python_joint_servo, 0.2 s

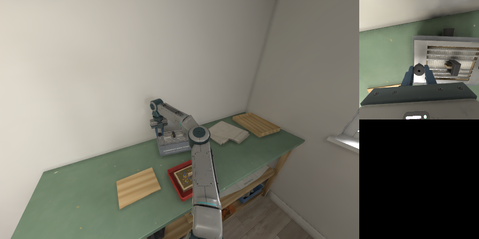R joints 38 71 86 56 -72 97 -156, 708 -110 996, 0 0 -100, -8 -100 0, 27. Torso joints 496. Base. Camera 4 107 1533, 76 -41 -50, -47 -88 0
arm.servo_j([0.656, 1.246, 1.505, 0.985, -1.262, 1.694, -2.721])
arm.gripper.move(0.027)
torso.move(0.496)
base.move(0.000, 0.000, 0.000)

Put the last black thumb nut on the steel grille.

arm.servo_j([0.668, 1.259, 1.494, 1.015, -1.264, 1.669, -2.707])
arm.gripper.move(0.017)
